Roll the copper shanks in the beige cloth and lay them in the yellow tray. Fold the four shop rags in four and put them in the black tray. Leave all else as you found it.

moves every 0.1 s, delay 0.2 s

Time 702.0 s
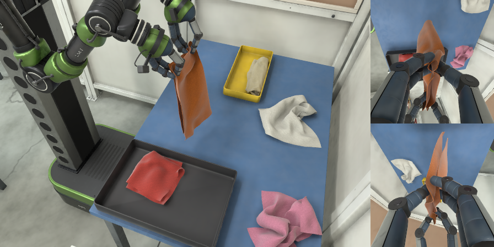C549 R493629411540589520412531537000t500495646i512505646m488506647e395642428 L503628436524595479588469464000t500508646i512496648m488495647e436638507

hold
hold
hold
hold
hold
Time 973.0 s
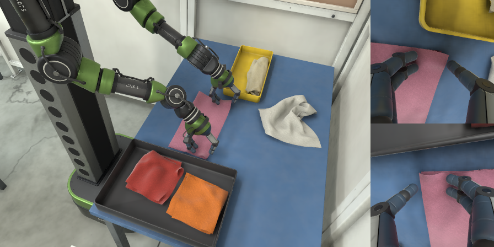C549 R516715408517598487410521538047t500467645i512531647m488531646e414624417 L543715470522598500594479473048t500533645i512468646m488469646e449624516

R503499498 L503499499
R503499499 L503499499
R503499499m500501501 L503498499
R503499499 L503498499
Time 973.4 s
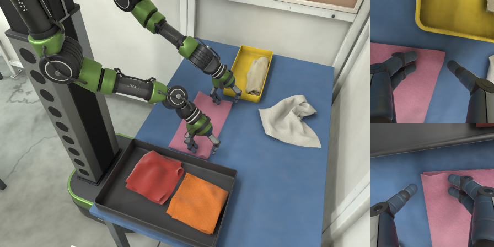C549 R517715407517598487410521538050t500467645i512533647m488534646e415624417 L544715470521598500594479473049t500533645i512468646m488466646e450624516

R502499499i500499500m500500501 Lm500501500
Rm500499500 L501499500
Rm500498500 Lm500502500
hold
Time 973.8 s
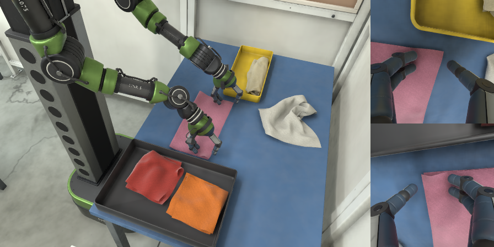C549 R518715407517598487410521538050t500467645i512533647m488534647e416624417 L545715469522598500594479473050t500533645i512468646m488466646e451624515

Rm500498500
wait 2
R499496500m500499500 L499493500499501500500
R499493500 L499487500
R499488500 L498478502
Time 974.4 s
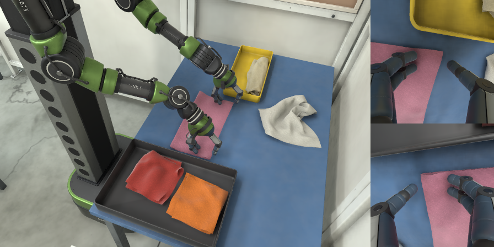C549 R518715407517598487410521538049t500467645i512533647m488532647e416623417 L545715469522598500594479473049t500533645i512468646m488467646e451624515

R499486501 L496472504499499500500
R498485502 L491470510498498502500
R498485504501499500500 L485472515497496503500
R497487505501498501500 L481475519496494504500
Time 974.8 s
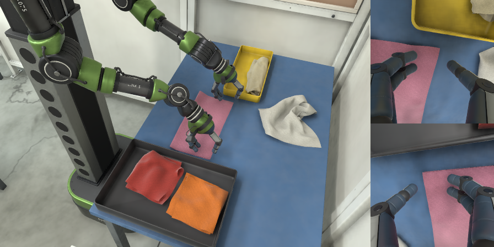C549 R518711407517598487410521538049t500467645i512533647m488532647e415624417 L544708470521598499594479473049t500533645i512468646m488467646e448624517

R496489507502497503500 L479476521496493504500
R494492509502496504500 L478477522496493504500
R493493512503496504500 L478478522496494504500
R492495513503496504500 L477479523496494505500
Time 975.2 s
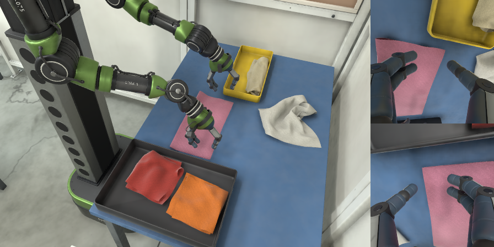C549 R517707408516598488409519537049t500467645i512533647m488532647e412624417 L539700476517598496596482480049t500533645i512468646m488467646e440624522

R492495514503496504500 L478479524496494505500
R492496514503495504500 L479480525496493504500
R492496514503495504500 L480481527496493504500
R492497514503495504500 L481484530497493504500
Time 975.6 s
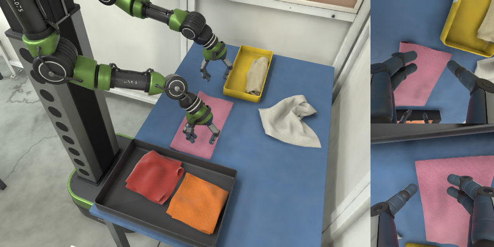C549 R515706413512599492407514533049t500467645i512533647m488532647e411624417 L532693484513599492598486488049t500533645i512468646m488467646e431623526

R492496514503496504500 L482485531497493504500
R492496514503496504500 L483486532497493504500
R492497513503496504500 L484486531497493504500
R493497511502496504500 L485488527497494504500
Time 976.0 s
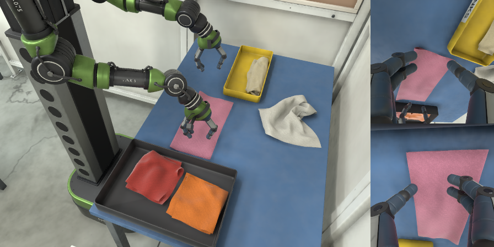C549 R513705417508600496404508528049t500467645i512533647m488532647e410624417 L526687493509599489599490496049t500533645i512468646m488467646e423621527

R494497509 L488490521498495503500
R496498506501498502500 L492494513
hold
hold
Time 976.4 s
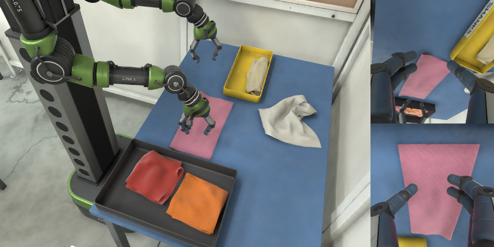C549 R511704421504600498403504525049t500467645i512533647m488532647e409624417 L521684501506599486600494503049t500533645i512468646m488467646e416619524

hold
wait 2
R499503501
R499508503
R500514506500500501500
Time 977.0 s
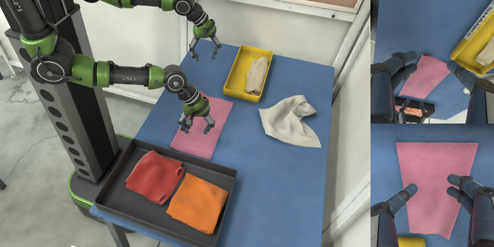C549 R510704421503600499403503524049t500467645i512533647m488532647e409624417 L521683502506599486600495504049t500533645i512468646m488467646e416619524

R500519508501500501500
R500522508501500502500
R500522508
R501519508
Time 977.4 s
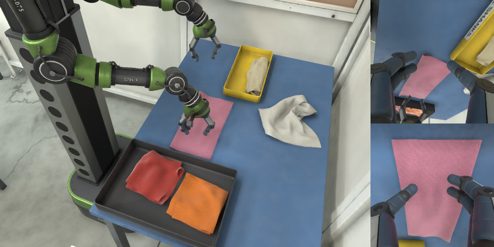C549 R511708423502600499403502524049t500467645i512533647m488532647e411624417 L521683502506599486600495504049t500533645i512468646m488467646e416619524

R500515507501500501500
R500509504
hold
hold
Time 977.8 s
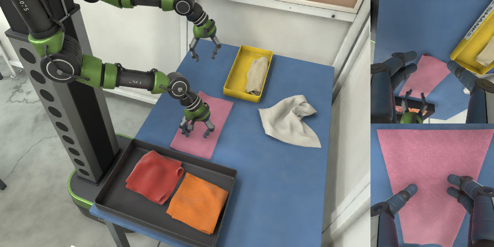C549 R511715425501600500403501524049t500467645i512533647m488532647e416624418 L521683502506599486600495504049t500533645i512468646m488467646e416619524

hold
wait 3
R499500500
R499501500
R499502500
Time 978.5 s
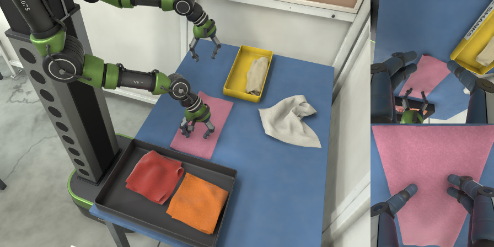C549 R511716426500600500403500524049t500467645i512533647m488532647e416623418 L521683502506599486600495504049t500533645i512468646m488467646e416619524

hold
R499501500
hold
hold
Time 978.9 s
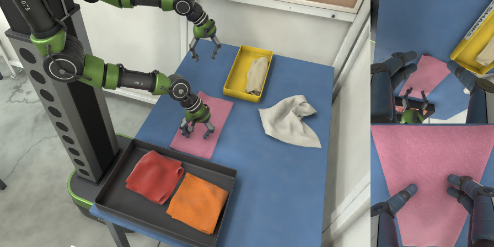C549 R511717426500600500403500524049t500467645i512533647m488532647e417623418 L521683502506599486600495504049t500533645i512468646m488467646e416619524

hold
R498500501500501500500
R496500502500503500500
R493501504500506500500
R490502505500510500500
R488502506500512500500m500501500
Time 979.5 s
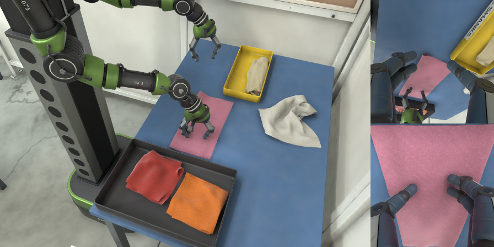C549 R511717426500600500403500526048t500467645i512533647m488532647e417623418 L521683502506599486600495504049t500533645i512468646m488467646e416619524

R486502507499513500500
R486501507499513500500
R486501507500513500500m500502500
R486501507500513500500 L499499500
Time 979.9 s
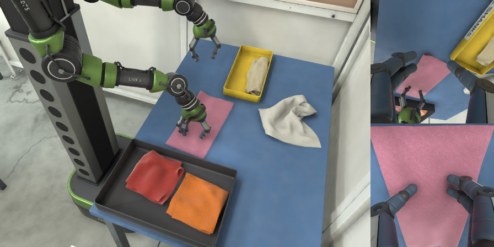C549 R507717428500600500407500538048t500466645i512532646m488531646e415624419 L521683502506599486600495504049t500533645i512468646m488467646e416619524

R486501507500514500500
R487501507500514500500m500502500
R488501507500514500500
R489501507500513500500
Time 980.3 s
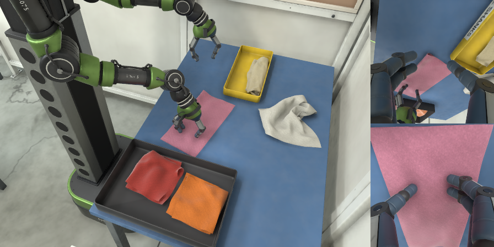C549 R503717430500600500414500551048t500466645i512532646m488532646e413624419 L521683502506599486600495504049t500533645i512468646m488467646e416619524

R489501507499513500500t500501501i500502501
R490502507499513500500
R491502507500514500500
R491502507500514500500m500501501
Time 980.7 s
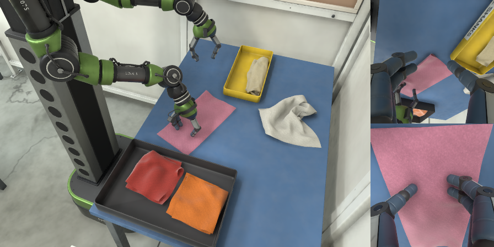C549 R500717433500600500423500563048t500467646i512532646m488532646e413624419 L521683502506599486600495504049t500533645i512468646m488467646e416619524

R492501507500514500500
R492501507500513501500
R493502507500513501500t500500499i500503500
R493502507500513501500
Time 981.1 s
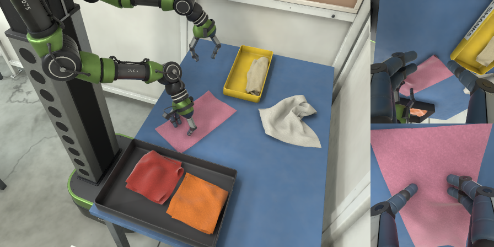C549 R498717435501600500433501575048t500467646i512532647m488532647e413624420 L521683502506599486600495504049t500533645i512468646m488467646e416619524

R493501507500514500500
R493501507500514500500
R494501507500514500500
R494501507500513500500
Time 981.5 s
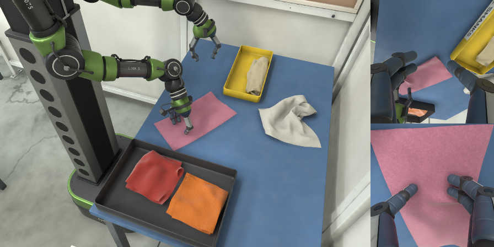C549 R496717437500600500445500584048t500467645i512533646m488532647e415624421 L521683502506599486600495504049t500533645i512468646m488467646e416619524

R494501507500513500500
R494501507500513500500m500502500
R494501507500513500500i500501501
R493501507500514501500
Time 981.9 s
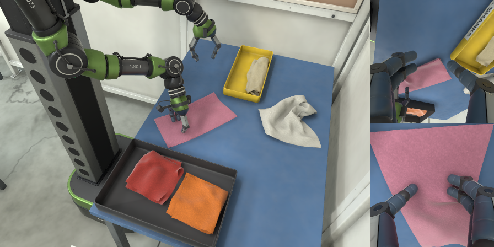C549 R495717439500600500458500591048t500467645i512533646m488532647e417623422 L521683502506599486600495504049t500533645i512468646m488467646e416619524

R493501507500514501500
R493501507499514501500
R493501507499513500500
R493501508500513500500
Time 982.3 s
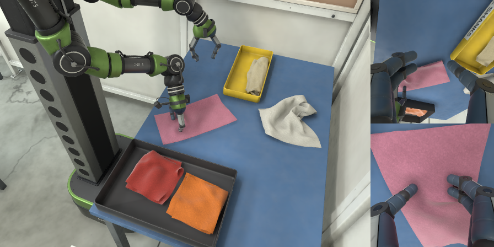C549 R493717442500600500472500596048t500467645i512532647m488533647e419623424 L521683503506599486600495504049t500533645i512468646m488467646e416619524

R493501508500513500500
R492501509500513500500
R492501509500513500500i500503500
R492501510500513500500
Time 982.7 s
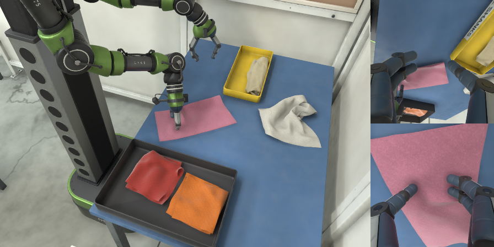C549 R491717444500600500487500599048t500467645i512531647m488533646e421622425 L521683503506599486600495504049t500533645i512468646m488467646e416619524

R492501510500514501500m500500501
R491501510500514501500i500503501
R491501510500514501500
R490501510500513500500
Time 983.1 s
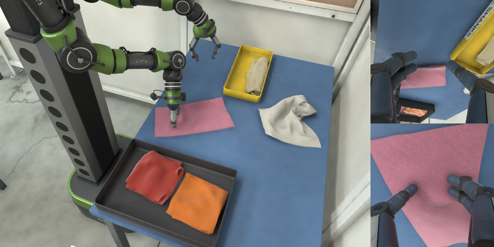C549 R489717447500600500502500600048t500467645i512532646m488533647e422622427 L521683503506599486600495504049t500533645i512468646m488467646e416619524

R489501511500513500500m500501500
R487501511500513500500
R484501512500512501500
R480501513500509501500
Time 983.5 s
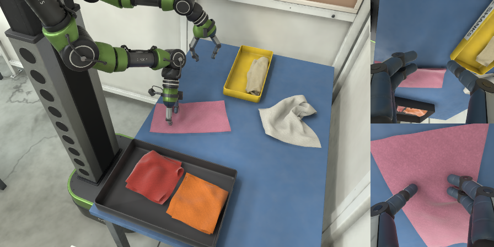C549 R486717450500600500517500599048t500467645i512533647m488532647e423622428 L521683503506599486600495504049t500533645i512468646m488467646e416619524

R477501514500506501500i500502500
R476501514
R477501512
R482501508500501501500
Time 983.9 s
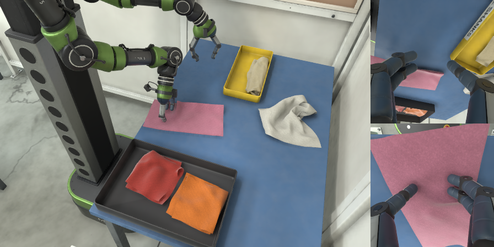C549 R481717455500600500527500596049t500467645i512533647m488533647e422622428 L521683503506599486600495504049t500533645i512468646m488467646e416619524

hold
R494501502i500501500
R497501501500500500500
hold
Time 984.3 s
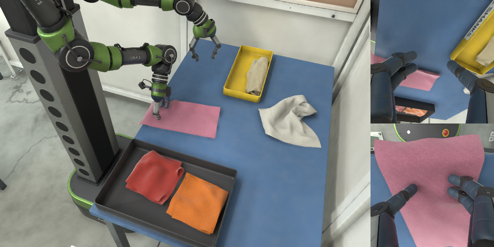C549 R476717457500600500528500596049t500467645i512533647m488533647e419622428 L521683503506599486600495504049t500533645i512468646m488467646e416619524

Ri500500501
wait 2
R497501500500501501500
R496501500500502501500
R495501500500504500500m500499500
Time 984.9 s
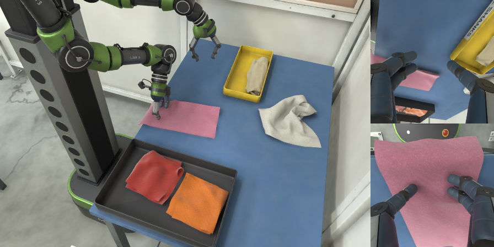C549 R476717457500600500528500596049t500467645i512533647m488533647e419622428 L521683503506599486600495504049t500533645i512468646m488467646e416619524

R494502500500505500500i500500499
R493501500499506500500
R493501499499507500500
R494501499500506501500
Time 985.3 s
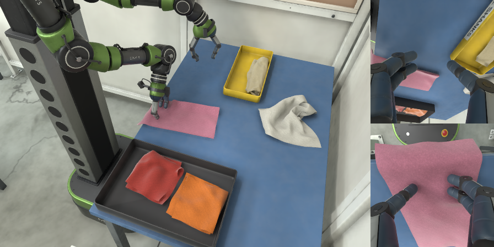C549 R475717458500600500532500595048t500467645i512532647m488532647e419623428 L521683503506599486600495504049t500533645i512468646m488467646e416619524

R495501499500505501500
hold
hold
hold
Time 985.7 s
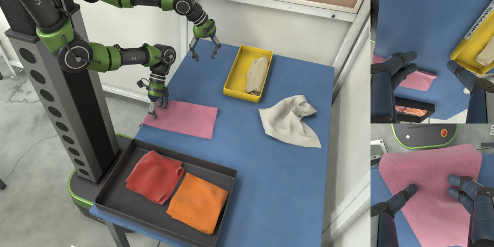C549 R473717458500600500538500592048t500467645i512532646m488532647e418623427 L521683503506599486600495504049t500533645i512468646m488467646e416619524

hold
R498501500500500500500
hold
hold
hold
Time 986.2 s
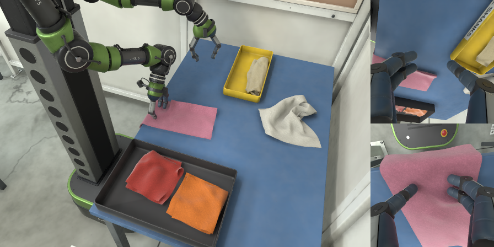C549 R473717458500600500539500592048t500467645i512532646m488532647e418623427 L521683503506599486600495504049t500533645i512468646m488467646e416619524

R499493499500497500500t500493501i500506501m500506500 L497500498500500498500t500506500i500494500m500494500
R499485499500494500500t500492501m500508500 L494501495499501497500
R500476498499489499500t500494500 L490503491499502494500
R500472497498486498500t500498500i500502500m500503500 L487504488498504492500m500498500
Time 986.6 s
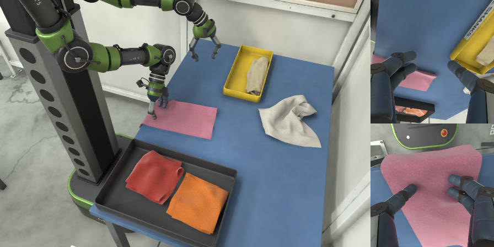C549 R473716457500600500538500593054t500464646i512535647m488535647e418623427 L521683502507599486600494504054t500536645i512465646m488465646e415619524

R499476495495484497500m500499500 L485505487498504491500
R499483494493484495500t500501500m500499500 L484505487498505491500
R498490493491484494500 L485505487498504491500
R498494493490484493500 L485505486498504491500
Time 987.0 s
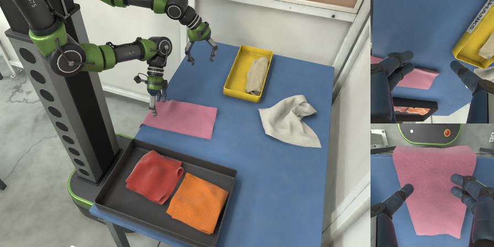C549 R473708456502600497523502597061t500460646i512538647m488539647e414624424 L517685499514598484599486500060t500539645i512462646m488462646e410617527

R498496493490484493500 L485506486498504491500
R498497492490484493500 L485506486498505491500
R498497492491485493500 L485506486498505491500
R498497492491485493500 L485506486498505491500
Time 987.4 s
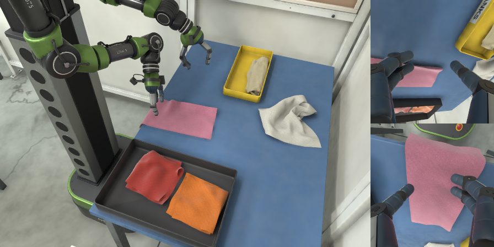C549 R473706454511599487506512599061t500461646i512538647m488538647e410624422 L513687494523596481597476496060t500539645i512462646m488462646e405614532

R497498492491484493500 L485506485498504490500
R498498492491484493500 L485506485498504490500
R498497492490484493500 L485506485497505491500
R498497492490484493500 L485505485497505491500
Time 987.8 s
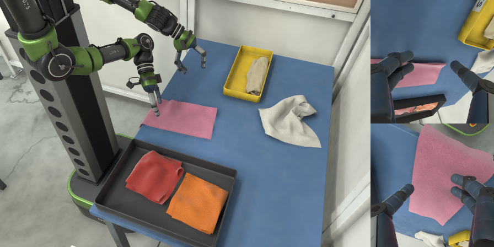C549 R473705451521596480490522597061t500461646i512538647m488538647e407624419 L508689490532592478594466492060t500539645i512462646m488462646e403611540

R498497492490484493500 L486505486497505491500
R498498491491485493500 L486505486498505491500
R498498491491484493500 L486505485498504490500
R498497491491484493500 L486505485498504490500
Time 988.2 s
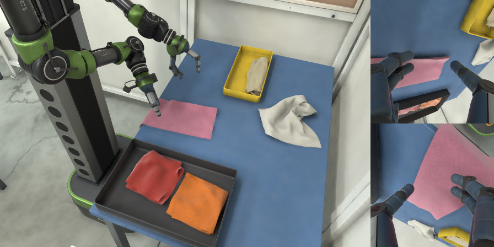C549 R472704448533591474475534590061t500461646i512538647m488538647e403624416 L504691486539588474589457488060t500539645i512462646m488462646e406610550

R498497491491484493500 L486505485497504490500
R498497492491484493500 L487505485497505490500
R498498491491485493500 L486505485498505491500
R498498491491484493500 L486505486498505491500
